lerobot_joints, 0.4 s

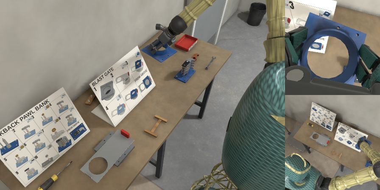R joints 156 40 -2 125 -116 -29 -86, 685 -443 1172, 53 -15 -84, -27 -96 0, 99. Torso joints 815. Base. Camera 264 657 2028, 29 -61 -74, -90 -43 0
{"j1.pos": 156.3, "j2.pos": 40.3, "j3.pos": -1.7, "j4.pos": 125.1, "j5.pos": -115.6, "j6.pos": -29.5, "j7.pos": -86.0, "grip.pos": 89, "t1.pos": 815.5, "forward.pos": 0.0, "left.pos": 0.0, "turn_left.pos": 0.0}

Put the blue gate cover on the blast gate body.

{"j1.pos": 155.3, "j2.pos": 37.8, "j3.pos": 4.6, "j4.pos": 129.8, "j5.pos": -116.2, "j6.pos": -33.7, "j7.pos": -79.9, "grip.pos": 71, "t1.pos": 814.9, "forward.pos": 0.0, "left.pos": 0.0, "turn_left.pos": 0.0}
